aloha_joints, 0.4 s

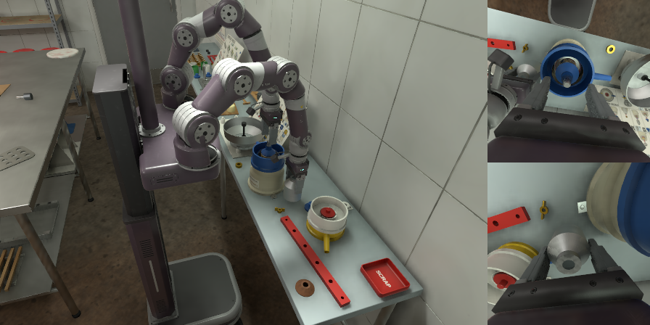R joints -15 49 35 79 0 18 15, 445 -87 891, 0 0 -100, 0 100 0, 73. L joints -23 21 29 105 0 25 25, 383 51 1043, 1 0 -100, -3 100 0, 69. Torso joints 850. Base. Camera -42 -945 1688, 25 77 -58, 95 -30 1
[-0.406, 0.360, 0.510, 1.832, -0.005, 0.429, 0.437, 0.73, -0.260, 0.847, 0.606, 1.379, -0.001, 0.309, 0.260, 0.78, 0.850, 0.000, 0.000, 0.000]

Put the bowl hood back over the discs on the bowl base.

[-0.343, 0.243, 0.499, 1.925, 0.004, 0.475, 0.624, 0.66, -0.266, 0.600, 0.568, 1.530, -0.001, 0.448, 0.266, 0.67, 0.850, 0.000, 0.000, 0.000]
